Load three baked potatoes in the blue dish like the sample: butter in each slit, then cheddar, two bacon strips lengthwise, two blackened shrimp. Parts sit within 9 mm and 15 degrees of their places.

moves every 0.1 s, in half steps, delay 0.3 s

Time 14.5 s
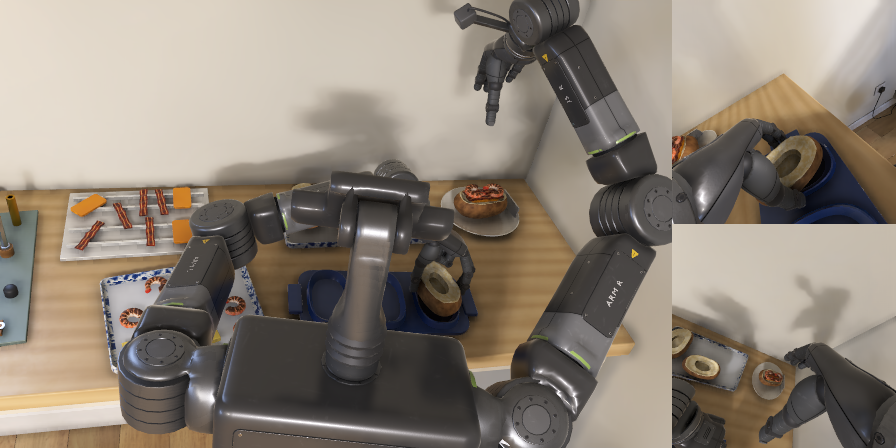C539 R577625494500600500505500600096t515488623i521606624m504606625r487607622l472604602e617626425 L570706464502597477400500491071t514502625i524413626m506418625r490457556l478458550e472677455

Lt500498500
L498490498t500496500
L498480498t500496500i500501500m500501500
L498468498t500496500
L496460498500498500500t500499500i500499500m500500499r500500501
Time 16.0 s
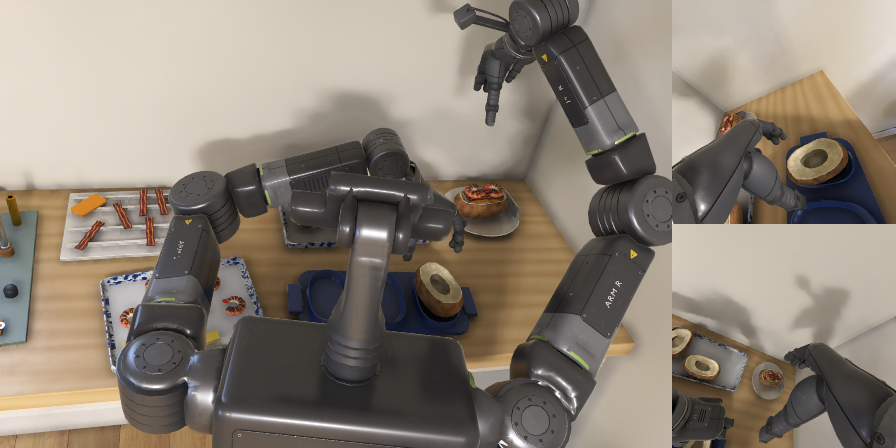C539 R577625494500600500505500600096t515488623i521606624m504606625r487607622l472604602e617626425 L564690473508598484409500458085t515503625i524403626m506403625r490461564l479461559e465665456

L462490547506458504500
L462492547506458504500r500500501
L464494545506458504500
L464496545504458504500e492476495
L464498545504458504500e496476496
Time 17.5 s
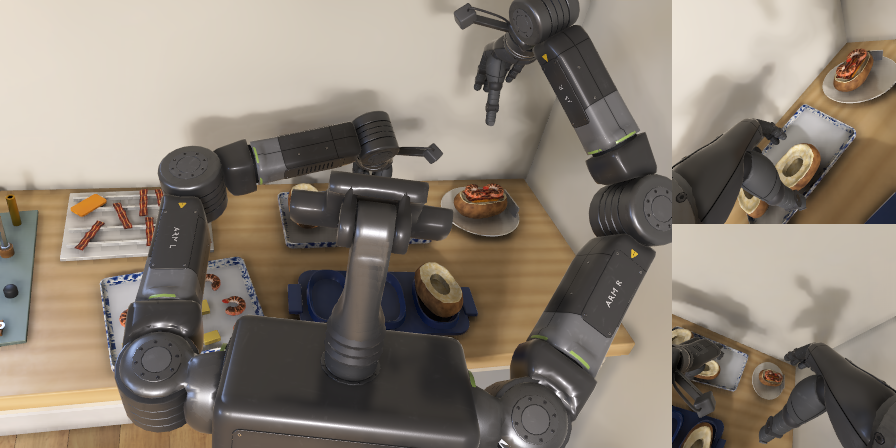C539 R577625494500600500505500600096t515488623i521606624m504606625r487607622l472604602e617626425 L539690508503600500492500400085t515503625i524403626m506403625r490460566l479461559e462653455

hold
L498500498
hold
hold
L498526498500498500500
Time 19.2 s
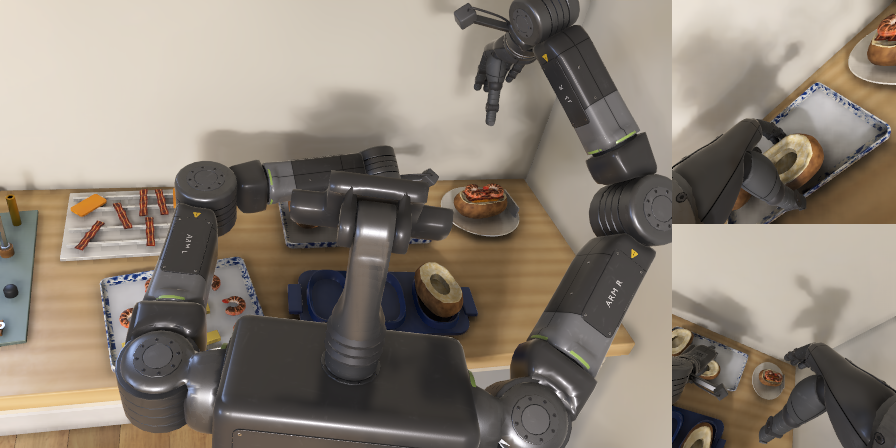C539 R577625494500600500505500600096t515488623i521606624m504606625r487607622l472604602e617626425 L537707511500600500509500400085t515503625i524403626m506403625r490460566l479461559e465660455

Lt500498500i500504500m500505500
Lt500498500i500504500m500505500
Lt500498500i500504500m500505500
Lt500498500i500504500m500501500
Li500504500m500499500
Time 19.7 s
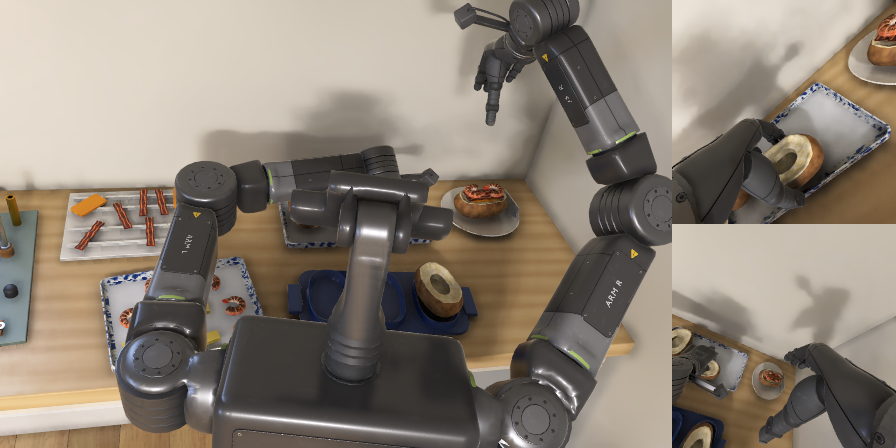C539 R577625494500600500505500600096t515488623i521606624m504606625r487607622l472604602e617626425 L537707511500600500509500400074t515499625i524410626m506411625r490460566l479461559e465660455

Lt500498500i500504500
Lt500501500i500499500
Lt500498500i500501500m500503500r500500499
Lt500493500i499503500m500505499r500500497l500500498
Lt501490500i499506500m500506499l501500497
L498496498r500500497
L498484498t500490500i500507500m500506500r500500497l501499497
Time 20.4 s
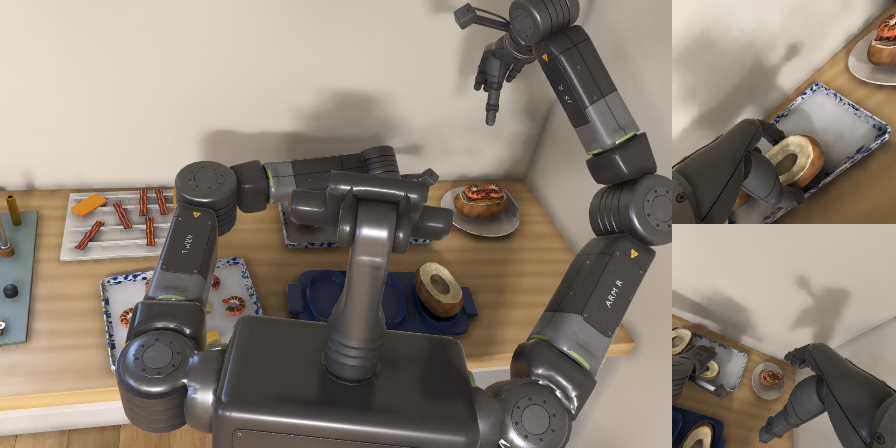C539 R577625494500600500505500600096t515488623i521606624m504606625r487607622l472604602e617626425 L537707511500600500509500400069t515497625i524414626m506414625r490460566l479461559e465660455

L498468498t500490500m500506500r500500497
L498444498t500490500m500507500r500500497l500500498
L498430498t500490500i500506499m500506499r500499497l500500498
L498426498
L498434498r500499498l500499498
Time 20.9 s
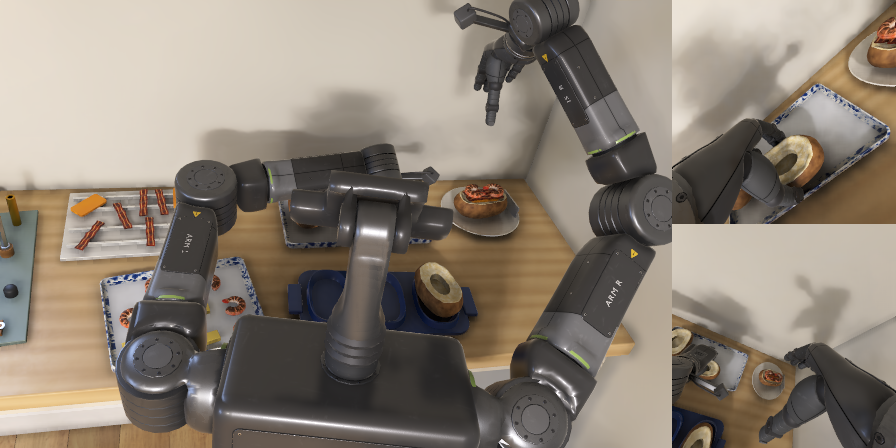C539 R577625494500600500505500600096t515488623i521606624m504606625r487607622l472604602e617626425 L537704511500600500509500400064t515495625i524416626m506416625r490460561l479460555e466658455

L498458498
hold
Lt500490500r500499499l500499499
L496496498
hold
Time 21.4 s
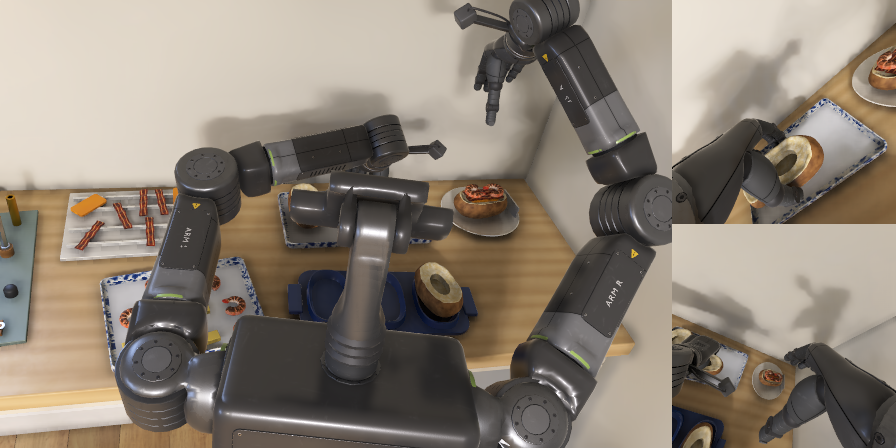C539 R577625494500600500505500600096t515488623i521606624m504606625r487607622l472604602e617626425 L538691511500600500509500400062t515494625i524417625m506417625r490459557l478459552e467653454

L496490494500506500500r499499499
L499482490500514500500
L502474480502526498500e474486498
L503472464502534498500e464486497
L504476450500540498500
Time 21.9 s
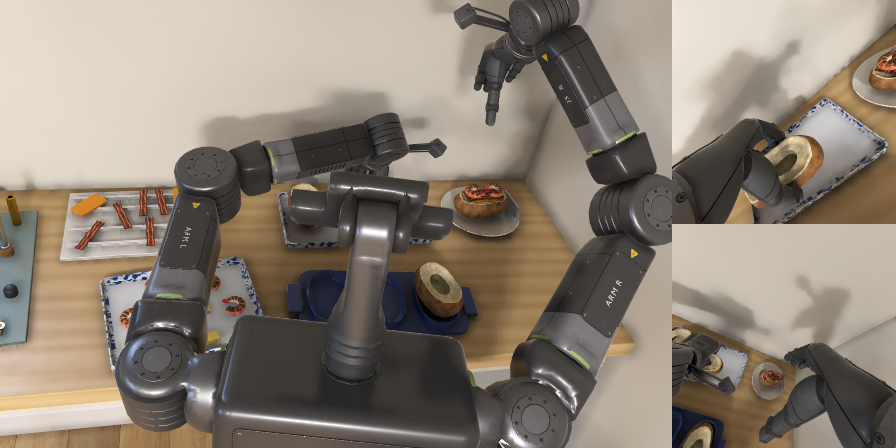C539 R577625494500600500505500600096t515488623i521606624m504606625r487607622l472604602e617626425 L537691511500600500507500400062t515494625i524417625m506417625r490458556l478458551e466653454

L507480440498542500500
L507488438498544500500
L509492437500544500500
L507496436500542500500
L507496436500542500500
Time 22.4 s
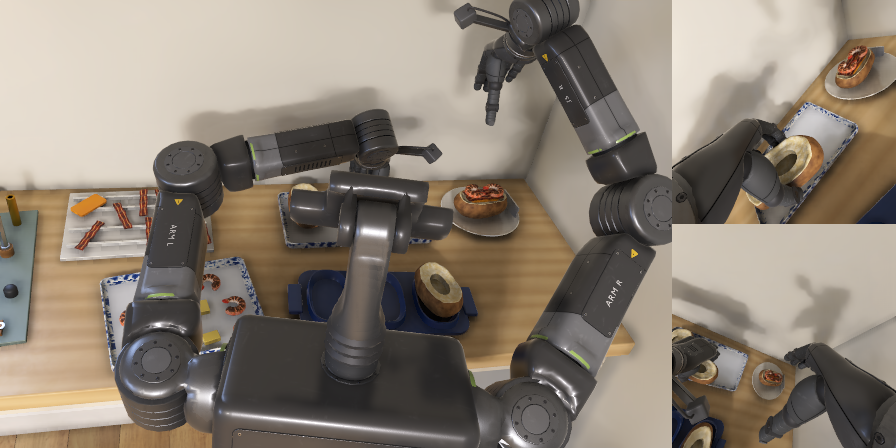C539 R577625494500600500505500600096t515488623i521606624m504606625r487607622l472604602e617626425 L539686501500600500478500402062t515494625i524417625m506417625r490458556l478458551e457651454

L507500436500542500500
L507504436500542500500
L507508436498542500500e476514498
L507510438498542500500e478514498
L507514440500542500500e482516499
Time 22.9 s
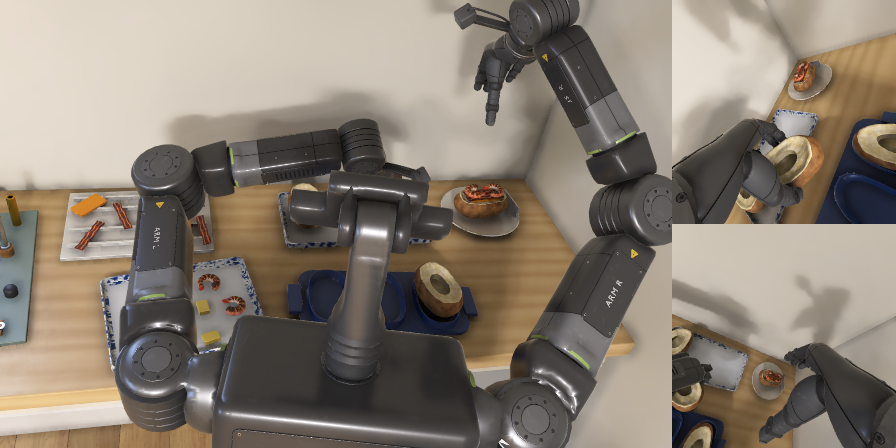C539 R577625494500600500505500600096t515488623i521606624m504606625r487607622l472604602e617626425 L541686487500600501446501416062t515494625i524417625m506417625r490458556l478458551e450654454

L507518440500542500500e484524501
L507522442500542498500e486528501
L506528444498542500500e488530501
L506534450498542500500
L506542454500542500500
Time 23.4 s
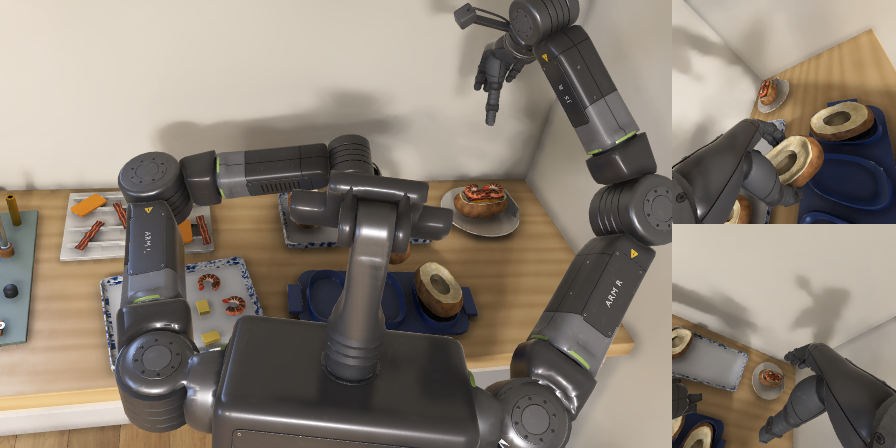C539 R577625494500600500505500600096t515488623i521606624m504606625r487607622l472604602e617626425 L543690473500600500421500439062t515494625i524417625m506417625r490458556l478458551e446659453

L503544464500542500500
L502542474500542500500
L501536486500540500500
L501528492500536498500
L498518496500528498500
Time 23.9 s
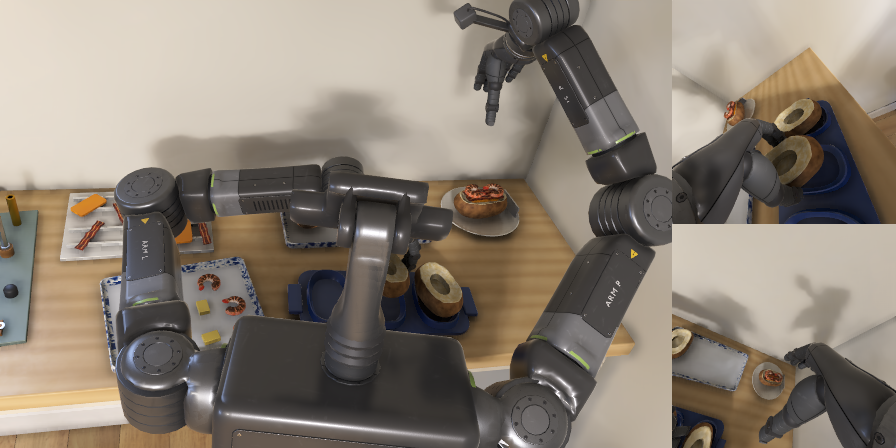C539 R577625494500600500505500600096t515488623i521606624m504606625r487607622l472604602e617626425 L545700463500600500405500469062t515494625i524417625m506417625r490458556l478458551e444667454

L498508498500516500500
L498502498t502490500r500499500
L498498498500502500500
hold
L498496498
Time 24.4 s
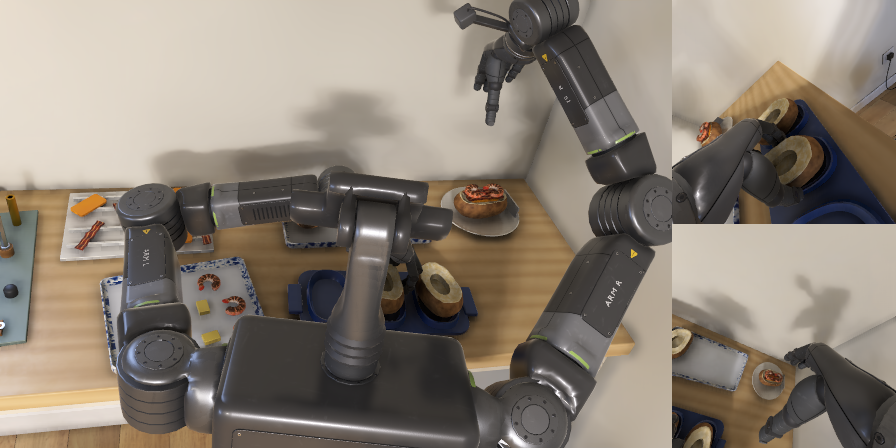C539 R577625494500600500505500600096t515488623i521606624m504606625r487607622l472604602e617626425 L545706462500600500400500491062t515494625i524417625m506417625r490458556l478458551e445672453

hold
Lt499493500i499504500m500503499
Lt500498500i500501500m500501500
L498498498t500501500i500499500m500499500
Lt500501500i500499500m500499500
Lt500501500i500498500m500498500
